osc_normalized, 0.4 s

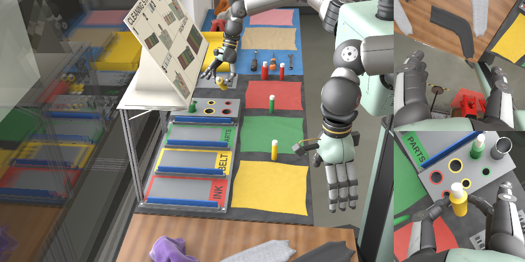R 440 -554 131, 35 34 -87, 71 -71 1, 27, tips 0 -24 144, 23 83 143, 0 21 146, -23 78 145. L 380 410 376, 0 0 -100, 0 -100 0, 126, tips 0 76 145, 23 -74 147, 0 -74 147, -23 -74 147. Base. Camera 765 1136 1097, -10 -81 -58, -98 17 -7

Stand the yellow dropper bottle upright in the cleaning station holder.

[0.122, 0.148, 0.000, 0.256, -0.266, -0.044, 0.80, 0.000, 0.000, 0.000, 0.000, 0.000, 0.000, 0.000, 0.000, 0.000, 0.000, 0.000, 0.000, 0.000, 0.000, 0.000, 0.000, 0.000, 0.000, -1.00, 0.000, 0.000, 0.000, 0.000, 0.000, 0.000, 0.000, 0.000, 0.000, 0.000, 0.000, 0.000, 0.000, 0.000, 0.000]
